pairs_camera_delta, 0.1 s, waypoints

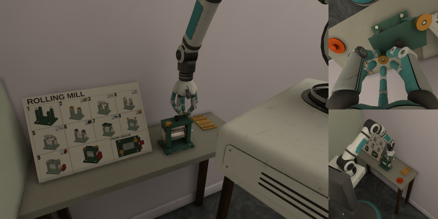R 90 6 868, 0 89 46, -61 -37 70, 34, tips 0 -25 147, 24 -8 147, 15 21 146, -15 20 147, -24 -8 147. Base. Camera 1364, 0 -89 -46

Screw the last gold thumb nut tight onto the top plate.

position x=+0 y=+0 z=+1 rotation rx=-0.1 ry=-32.8 rz=-17.0 grip=+1 thumb thumb_x=+0 thumb_y=+0 thumb_z=+0 index index_x=+0 index_y=+0 index_z=+0 middle middle_x=+1 middle_y=+0 middle_z=+0 ring ring_x=+0 ring_y=+0 ring_z=+0 little little_x=+0 little_y=+0 little_z=+0 | base forward=+0 left=+0 turn_left=+0.0
